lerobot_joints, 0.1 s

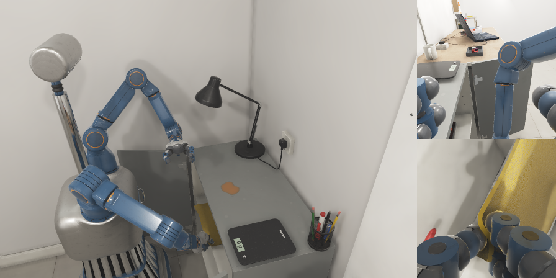R joints 42 97 16 87 -36 -28 -53, 480 -111 469, 59 41 -70, 57 40 72, 0, tips 0 -11 117, 16 8 120, -15 8 120. L joints 4 37 0 123 75 69 -68, 391 -25 968, -3 -100 -8, -100 3 0, 82, tips 0 53 116, 15 -51 117, -15 -51 117. Torso joints 90. Camera 274 -1136 1760, 19 82 -53, 97 -24 -4
{"right_j1.pos": 42.1, "right_j2.pos": 96.6, "right_j3.pos": 16.3, "right_j4.pos": 86.7, "right_j5.pos": -35.6, "right_j6.pos": -28.0, "right_j7.pos": -53.3, "right_grip.pos": 0, "right_thumb_x.pos": 0.0, "right_thumb_y.pos": -11.2, "right_thumb_z.pos": 117.2, "right_index_x.pos": 15.9, "right_index_y.pos": 8.1, "right_index_z.pos": 119.6, "right_middle_x.pos": -15.4, "right_middle_y.pos": 8.5, "right_middle_z.pos": 119.9, "left_j1.pos": 4.4, "left_j2.pos": 36.7, "left_j3.pos": 0.0, "left_j4.pos": 122.9, "left_j5.pos": 75.0, "left_j6.pos": 69.2, "left_j7.pos": -67.5, "left_grip.pos": 71, "left_thumb_x.pos": 0.0, "left_thumb_y.pos": 53.0, "left_thumb_z.pos": 116.1, "left_index_x.pos": 15.2, "left_index_y.pos": -51.1, "left_index_z.pos": 117.4, "left_middle_x.pos": -15.2, "left_middle_y.pos": -51.1, "left_middle_z.pos": 117.4, "t1.pos": 89.9}

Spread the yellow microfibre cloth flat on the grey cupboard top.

{"right_j1.pos": 42.1, "right_j2.pos": 96.6, "right_j3.pos": 16.3, "right_j4.pos": 86.7, "right_j5.pos": -35.6, "right_j6.pos": -28.0, "right_j7.pos": -53.3, "right_grip.pos": 0, "right_thumb_x.pos": 0.0, "right_thumb_y.pos": -3.2, "right_thumb_z.pos": 113.2, "right_index_x.pos": 14.9, "right_index_y.pos": 6.1, "right_index_z.pos": 118.6, "right_middle_x.pos": -15.4, "right_middle_y.pos": 5.5, "right_middle_z.pos": 118.9, "left_j1.pos": 4.4, "left_j2.pos": 36.7, "left_j3.pos": 0.0, "left_j4.pos": 122.9, "left_j5.pos": 75.0, "left_j6.pos": 69.2, "left_j7.pos": -67.6, "left_grip.pos": 71, "left_thumb_x.pos": 0.0, "left_thumb_y.pos": 53.3, "left_thumb_z.pos": 116.1, "left_index_x.pos": 15.2, "left_index_y.pos": -51.1, "left_index_z.pos": 117.3, "left_middle_x.pos": -15.2, "left_middle_y.pos": -51.1, "left_middle_z.pos": 117.3, "t1.pos": 89.9}
